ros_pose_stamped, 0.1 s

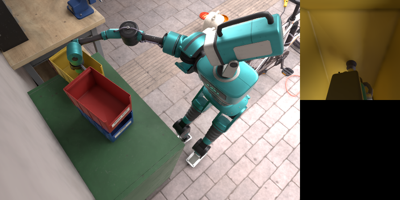R 474 -567 18, 9 -7 -99, -92 -39 -6, 0. Camera 620 198 963, -32 -38 -87, -77 64 0
pose: {position: {x: 0.4744, y: -0.5669, z: 0.0181}, orientation: {x: 0.832, y: -0.552, z: 0.060, w: 0.004}}
gripper: {position: 0.0000}

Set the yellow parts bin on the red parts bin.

pose: {position: {x: 0.4715, y: -0.5685, z: 0.0654}, orientation: {x: 0.830, y: -0.555, z: 0.059, w: 0.005}}
